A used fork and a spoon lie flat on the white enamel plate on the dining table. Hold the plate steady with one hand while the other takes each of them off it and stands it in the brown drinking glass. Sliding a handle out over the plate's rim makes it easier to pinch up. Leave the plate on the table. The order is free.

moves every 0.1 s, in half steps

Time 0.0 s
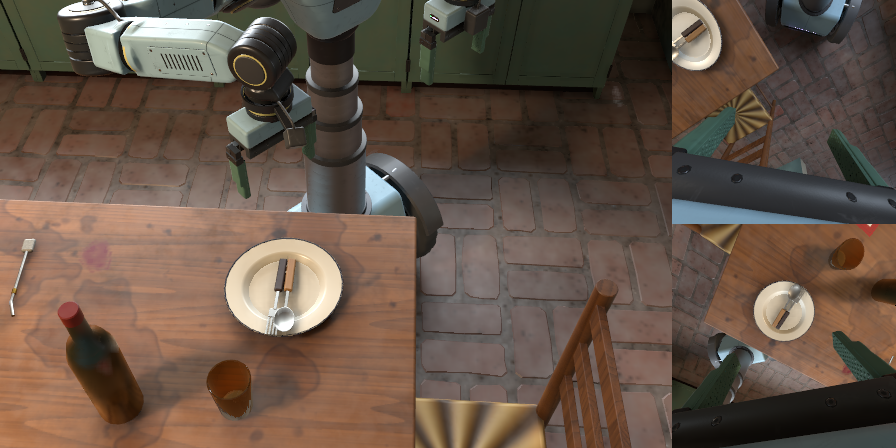C551 R476697437501600500424501435110e412659471 L545690488500600500575500566110e582647553

hold
R500504500 L500504500
R500516500e500516500 L500516500e500516500
R500530500e500532500 L500530500e500530500
R500542500e500540500 L500542500e500542500
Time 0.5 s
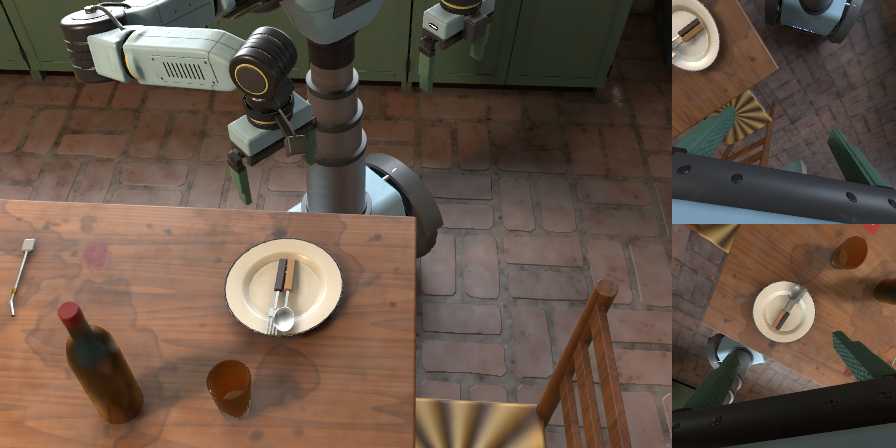C551 R476702437501600500424501435110e411663471 L544695489500600500575500566110e582650553

R500552500e498544501 L500550500e502546499
R500550500e498546501 L500550500e502548499
R500546500e500546500 L500546500e502544499
R500542500e500542500 L500542500e500542500
R500542500e500542500 L500542500e500542500
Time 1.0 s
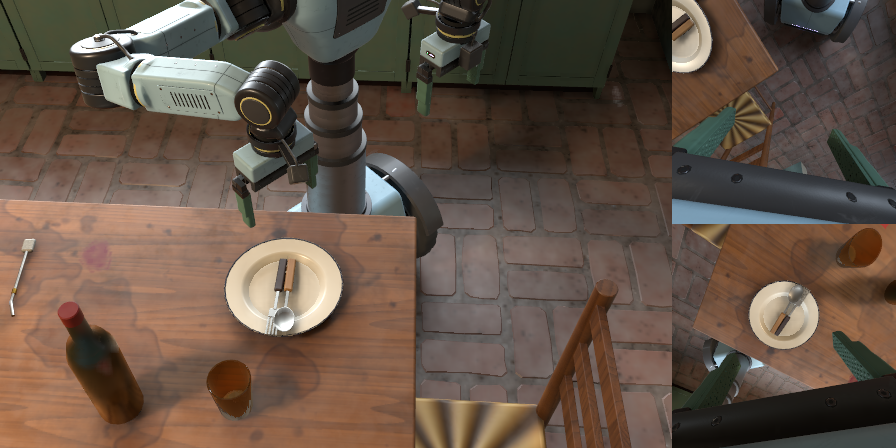C551 R476715437501600500424501435110e411675471 L544708488500600500575500566110e583663553

R500538500e500542500 L500540500e500540500
R500538500e500540500 L500538500e500538500
R500540500e500538500 L500538500e500538500
R500538500e500538500 L500538500e500538500
R500532500e502536499 L500532500e498536501
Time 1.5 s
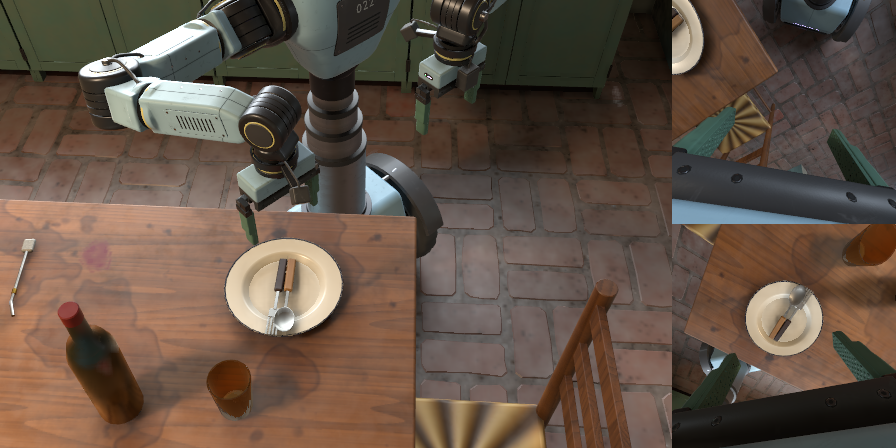C551 R476725437501600500424501435110e411685471 L544718488500600500575500566110e583674553

R500520500e503528501 L500520500e496528502
hold
L500500500
hold
hold
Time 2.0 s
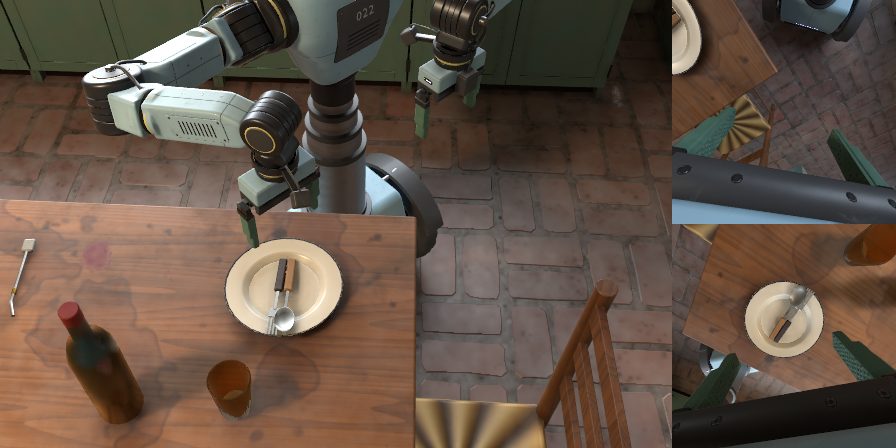C551 R476727437501600500424501435110e412689471 L544720488500600500575500566110e582677553

hold
R500508500500508500495 L480510489496488506500
R499516498500514500490 L459518477491476515500
R499518498500516500500 L440526466488466521500
R499520498500516500491 L428530458484458527500
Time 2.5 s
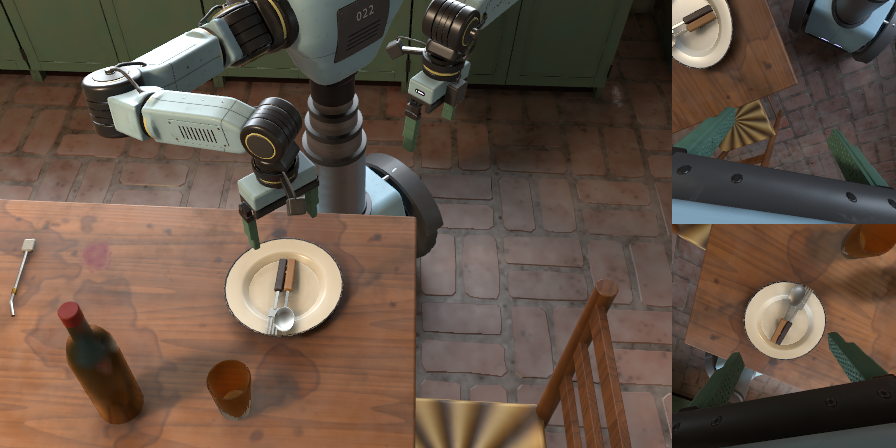C551 R476730437501600500419501441100e411690471 L537723484491599494563510577110e581680551

R498528501500520500500 L421534457486456531500e494526487
R497536499500526500492 L423538456486456533500e493526485
R499540498500528500500 L424540458489456534500
R499542498500528500491 L426544459491456537500
R500546500500526500500 L429548460494458540500
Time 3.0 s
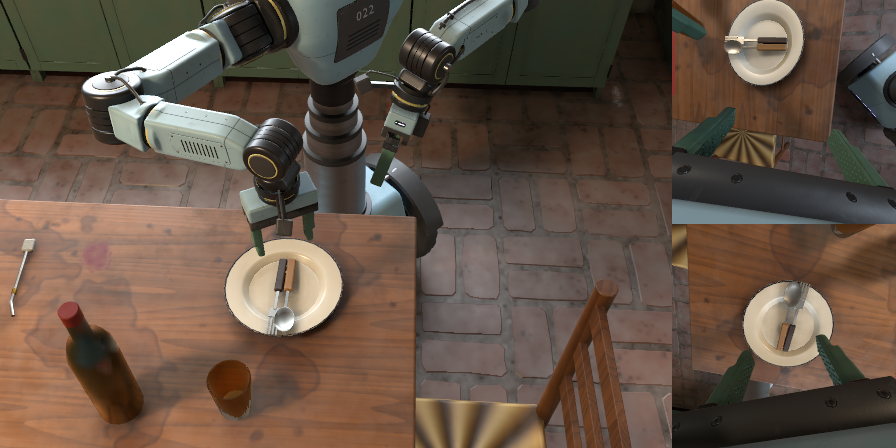C551 R475740436501600500407501464074e410693471 L514735472465590473515534593110e579689547

R497548499500526500492 L431548461494460540500
R497552499500528500500 L434550462497462541500
R497552499500528500492 L438554465500462544500e492554488
R499552498500526500500 L441556468501464546500e491554489
R500552500500524500492 L445558470503466545500
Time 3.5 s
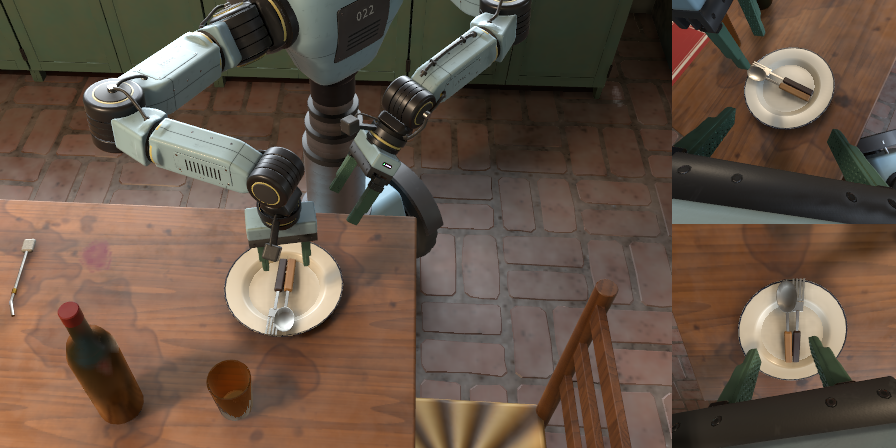C551 R475753436500600501401500486058e409697471 L498748463447574459473531591110e577703543

R500554500498524501500 L450560472504468547500
R499552498498524501500 L454562473505470548500
R499542498500516500500 L460568475506474548500
R500532500500510500496 L463572477507478543500
R500526500500506500500 L471564485505484531500
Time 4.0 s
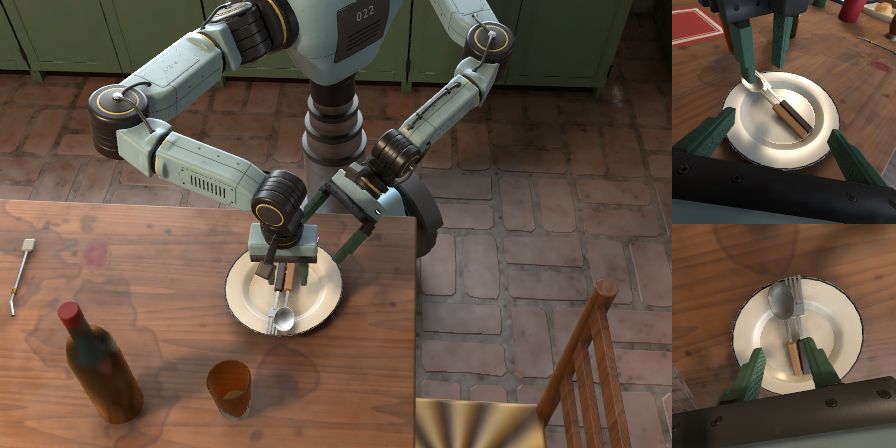C551 R475766436500600500400500505046e410700470 L485767456432549446440505580110e572725543

R500524500500504500500 L482552489505490520500
R500516500 L490530493502494510500
hold
hold
hold
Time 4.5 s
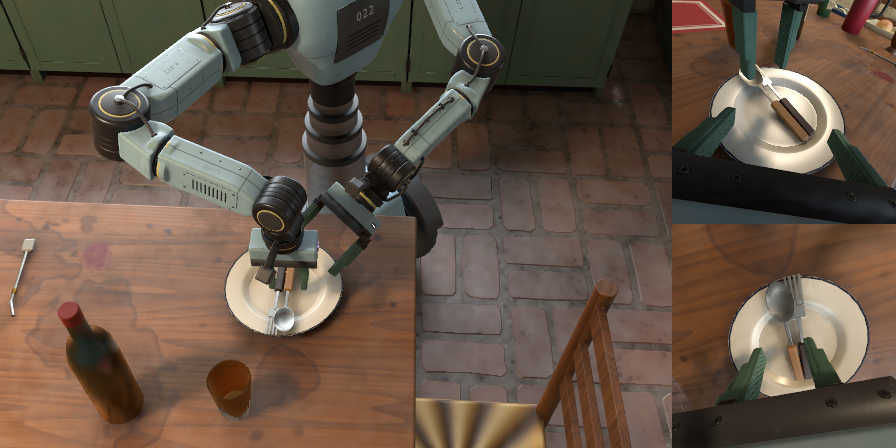C551 R475769436500600500400500506046e410701470 L483772455431546444437500578110e568733543

R499518498500500500470 L496516495
R497536497 L489530490
R496542495e499516498 L486532489
R497538497e501518497 L490526493
R497532499 L497524497
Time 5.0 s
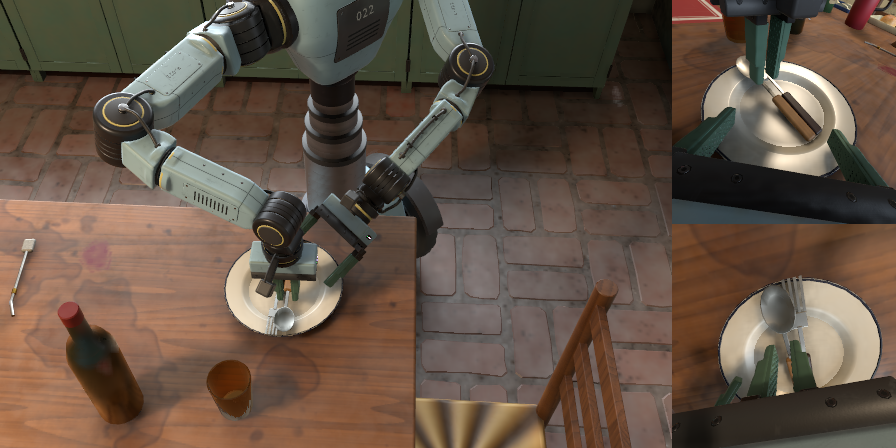C551 R474778436500600500400500506016e410704469 L481779453431546445437500578110e563739544

R499526498 L497520499
R500524500 L500512500
R500522500
R500514500
hold
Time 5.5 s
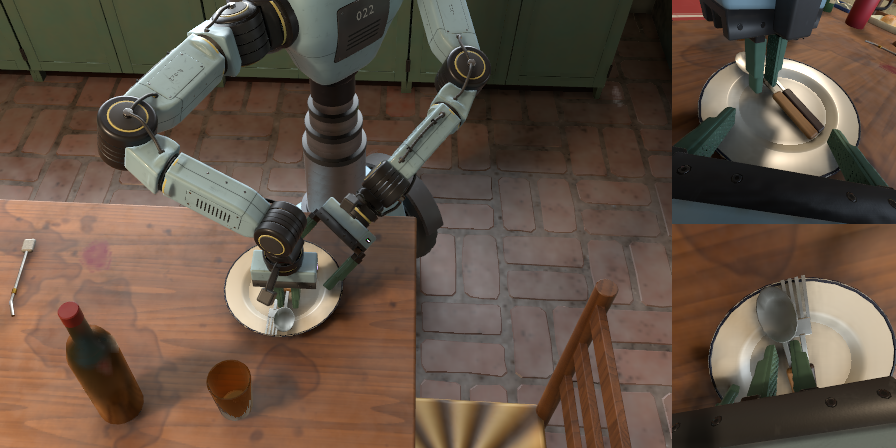C551 R474783436500600500400500506016e411705468 L480780453430545444437500578110e561741544

hold
R500500500500500500484
hold
hold
hold
R500496500
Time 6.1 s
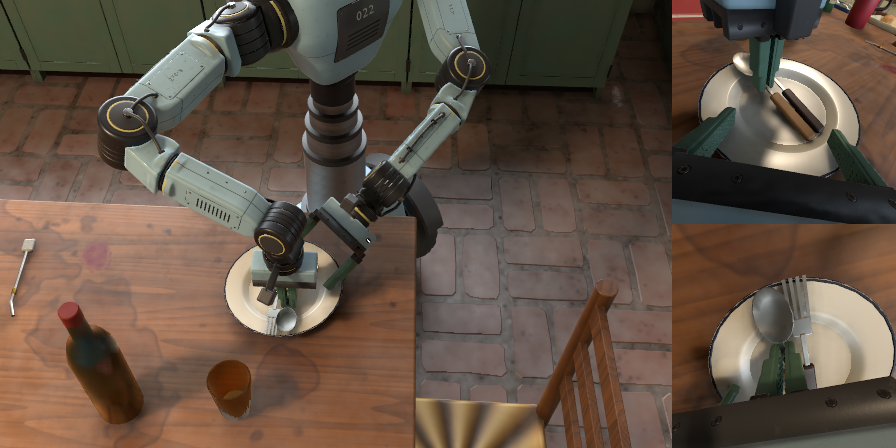C551 R474783436500600500400500506005e411705468 L480780453430545444437500578110e561741544

R500478500
R500456500
R497440495
R495436489496500502500
R489436472485506505500
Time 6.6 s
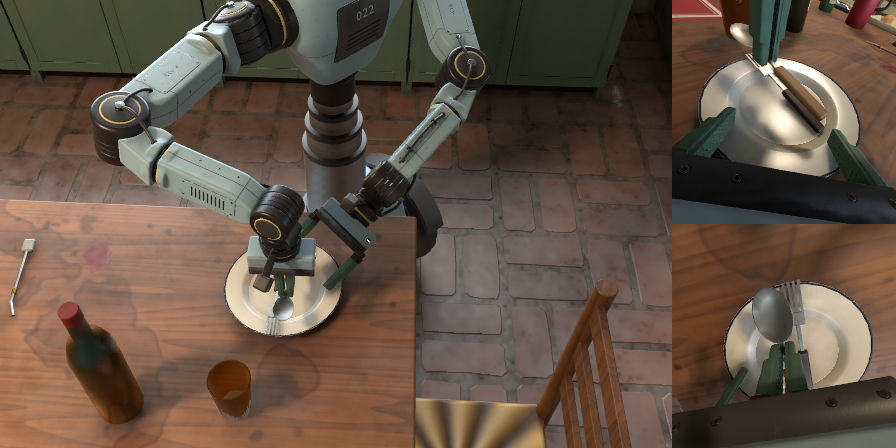C551 R473771434500600499400500506005e409703470 L480780453430545444437500578110e561741544

R483440457473510508500
R477444451469512510500
R475446445467512511500
R476448443467512511500
R477450445467512511500
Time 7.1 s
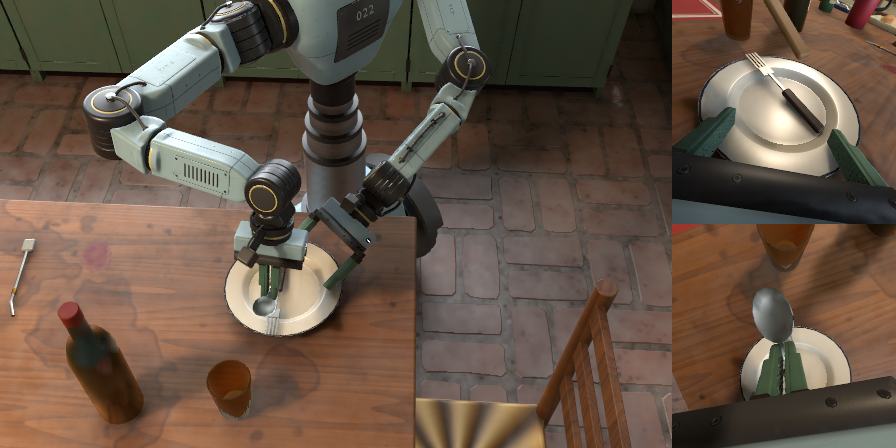C551 R467755421489595472402494517005e408701471 L480780453430545444437500578110e561741544

R477452445466512511500e499484503
R475456445465512510500e501486502
R475460445467512509500e502496499
R476464447467512511500e504496498
R476468447467512511500e505494497
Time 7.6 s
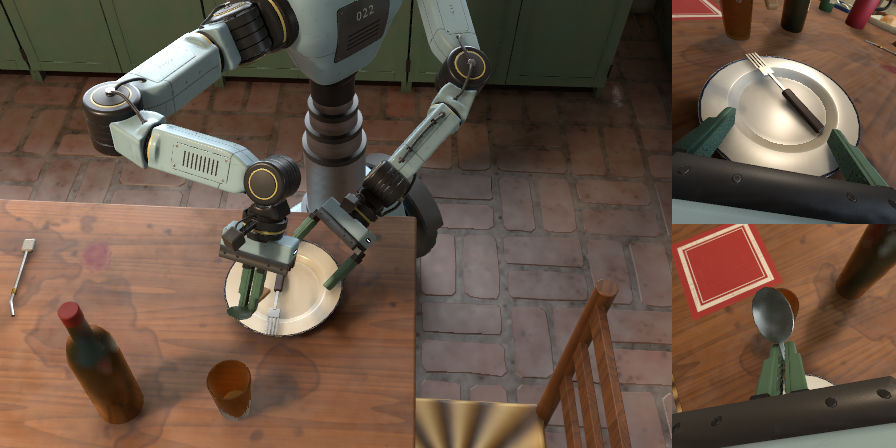C551 R461744406476581446405492531005e408699471 L480780453430545444437500578110e562741544

R476470447467512511500e508502494
R476476447467512511500e508502494
R476480447466512511500e512500492
R477480449466512511500e514502492
R475482450467510509500e516502491
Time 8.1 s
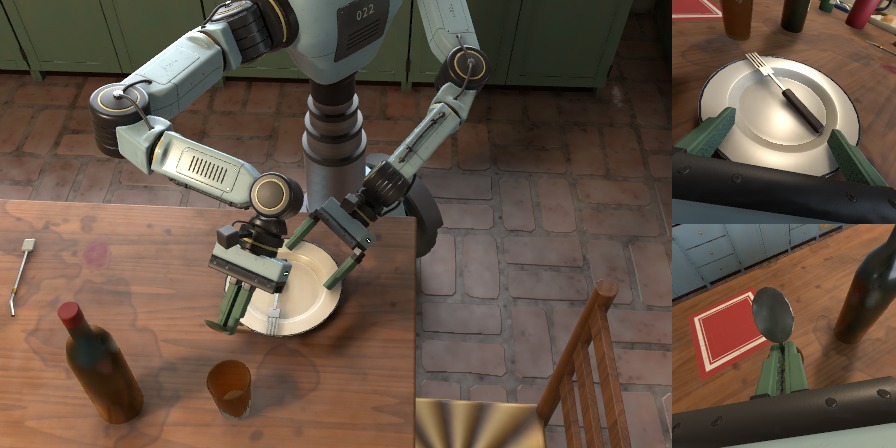C551 R454737392462558428410495544005e411699469 L480780453430545444437500578110e561741545

R476484452467510509500e513498494
R476484454469510510500e521502488
R483486464476508509500e519504489
R488492475483506506500e513498494
R494494487490504502500e507500497
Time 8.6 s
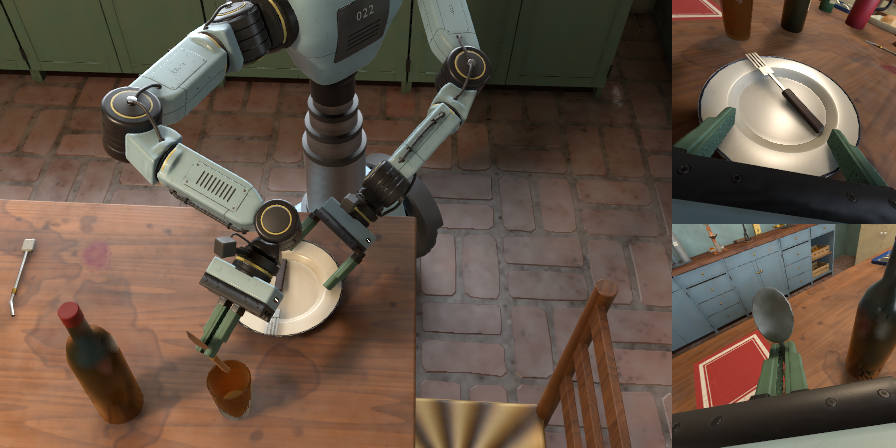C551 R448734381452536420414500552005e415699467 L480780453430545444437500578110e562741544

Re502500499
R500502500500500500500
hold
R500504500
R498522501
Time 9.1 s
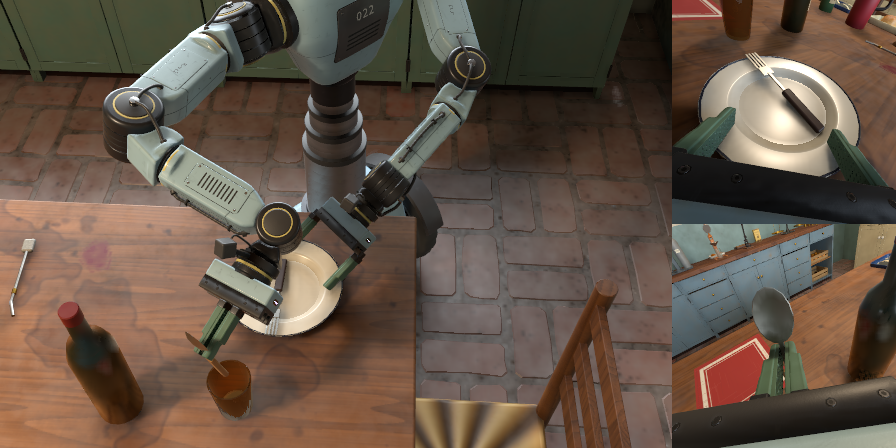C551 R448734381451534420415500552005e416699467 L480780453430545444437500578110e561741544

R497542499
R499556498
R500560500
R500560500
R500558500
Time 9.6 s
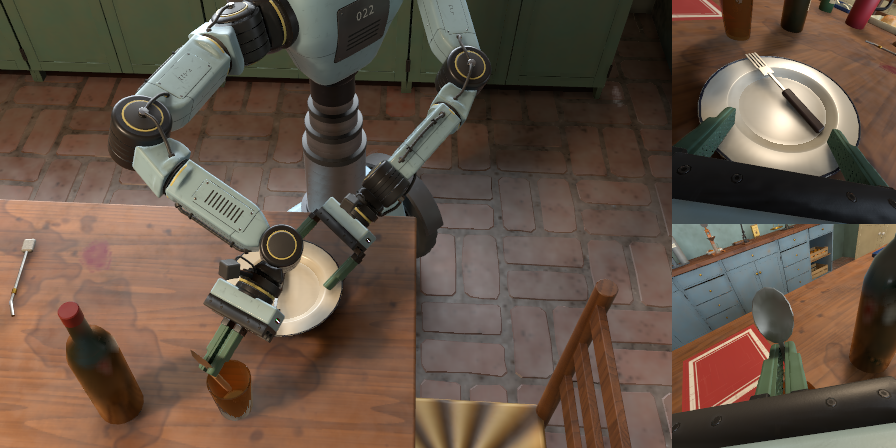C551 R448748381451535420415500552005e418703465 L480780453430545444437500578110e562741544

R500552500
R500544500
R500536500
R500528500
R500516500
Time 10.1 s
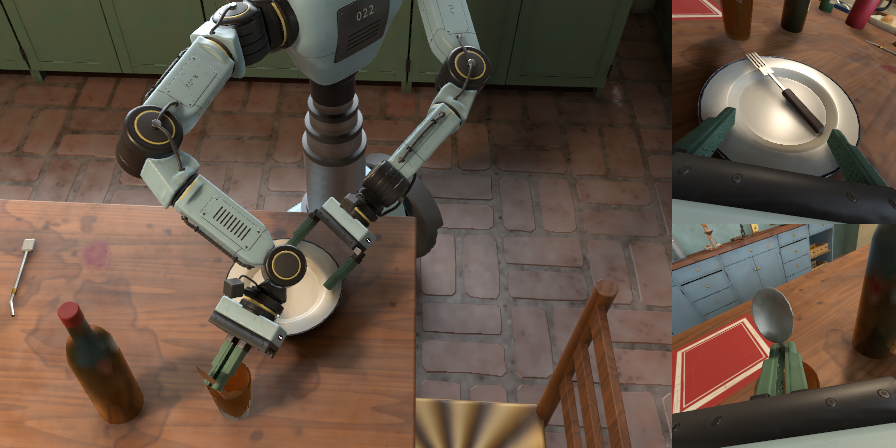C551 R448758381451535420415500552005e421706464 L480780453430545444437500578110e562741544

hold
hold
hold
R500500500500500500519
hold
hold
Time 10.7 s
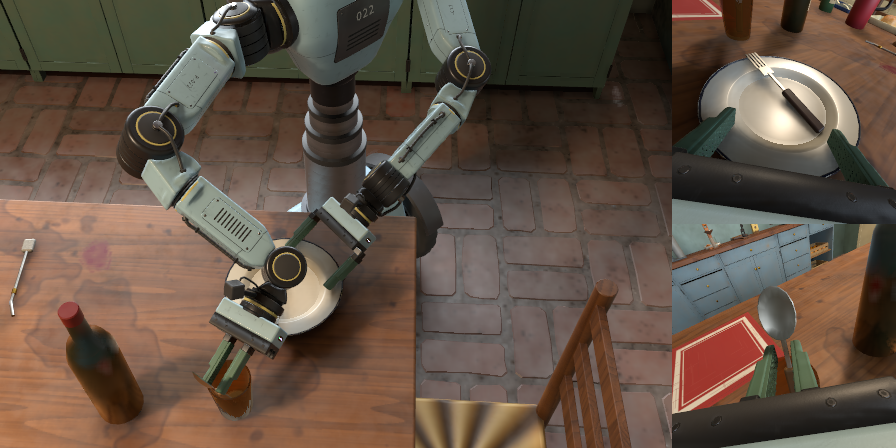C551 R448760381451535420415500552024e421706464 L480780453430545444437500578110e561741544

hold
hold
hold
R509482516
R519460533
R530444550
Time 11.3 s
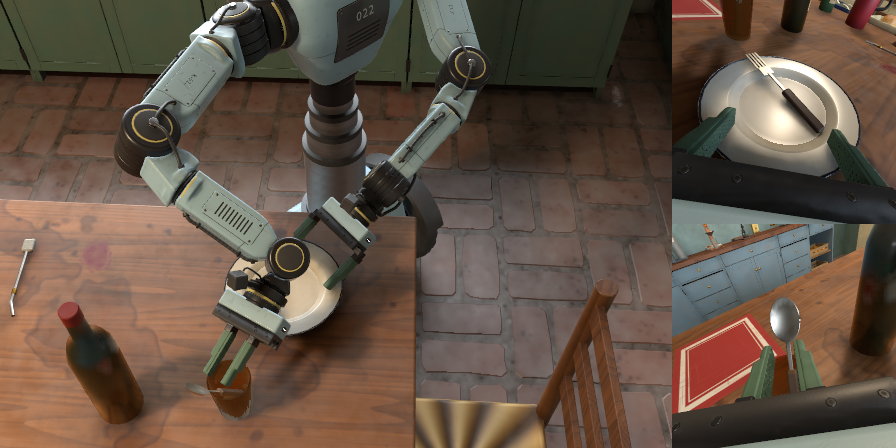C551 R450755384451535420415500552024e420705464 L480780453430545444437500578110e561741544

R534438559502500499504e488474508
R528448556514496496500
R520466548529490491505
R515480542535488490500
R514486540535488490503
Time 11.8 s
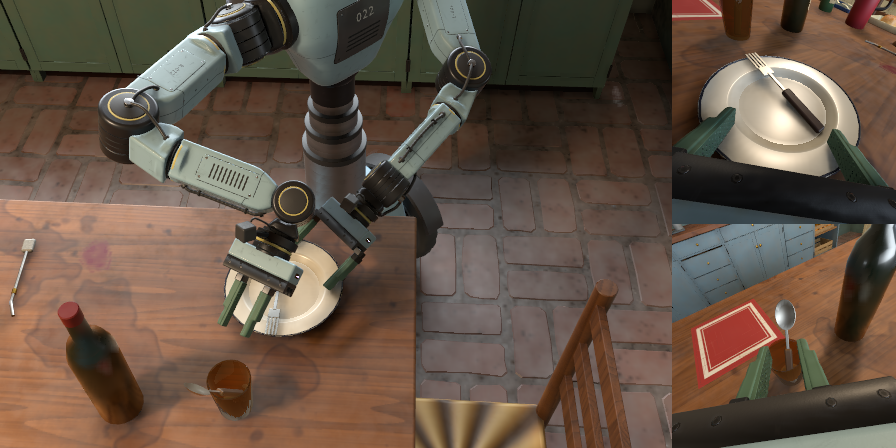C551 R457743399459550424411497546031e413700468 L480780453430545444437500578110e562741544

R514488540534490489500
R513492542536490488503
R513498542537488490500
R513504542535488490500
R513512542534488489500
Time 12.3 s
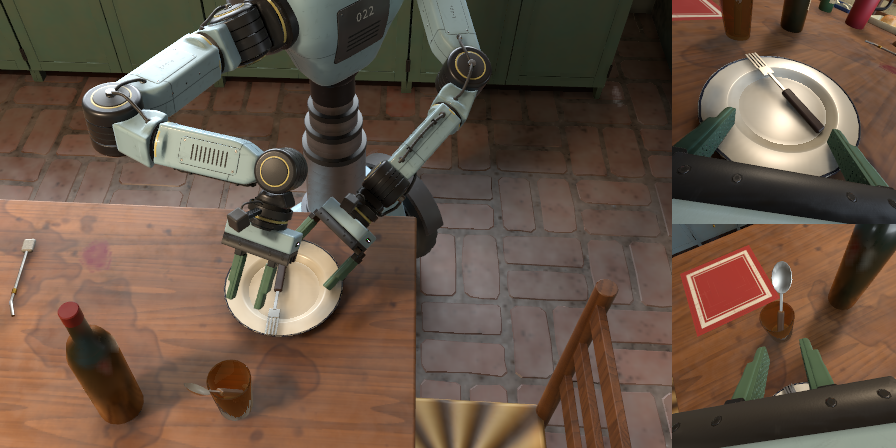C551 R461742410473576441406492534037e407700471 L480780453430545444437500578110e562741544

R513518542534488489500
R513526542534488489500
R513536542536488488500
R513544542536488488500
R512548545535488490500
